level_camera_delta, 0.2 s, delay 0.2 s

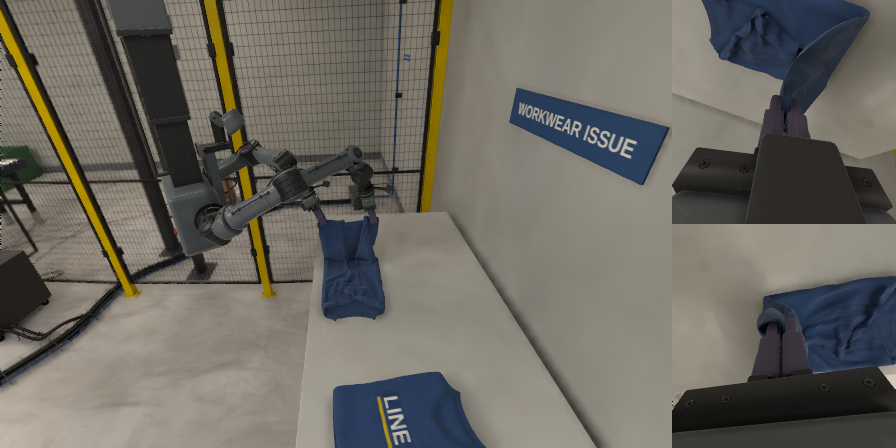R 125 646 1159, 22 97 5, -1 5 -100, 6. L -82 648 1162, 43 88 -19, 1 21 98, 7. Base. Camera 1713, -2 49 87, 100 5 0

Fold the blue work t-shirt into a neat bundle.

R500500503500500500499 L500500503500500500498 B495491500
